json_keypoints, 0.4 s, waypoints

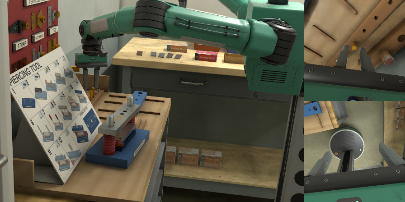R 409 -203 341, 0 1 -100, 0 -100 -1, 110. L 700 120 95, 0 0 -100, 85 53 0, 27. Base. Camera 253 1670 566, 13 -94 -31, -99 -16 6
{"right": {"points": [408.8, -204.2, 460.9, 409.1, -138.4, 341.4, 409.2, -268.4, 340.5]}, "left": {"points": [700.8, 119.5, 214.8, 720.3, 132.3, 94.8, 680.3, 107.6, 94.9]}, "base": [0.0, 0.0, 0.000]}

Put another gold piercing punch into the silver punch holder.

{"right": {"points": [409.8, -203.6, 460.7, 409.6, -138.6, 340.7, 409.6, -268.6, 340.7]}, "left": {"points": [700.5, 118.6, 191.5, 720.7, 131.6, 71.6, 680.6, 107.2, 71.4]}, "base": [-0.2, 0.2, 0.000]}
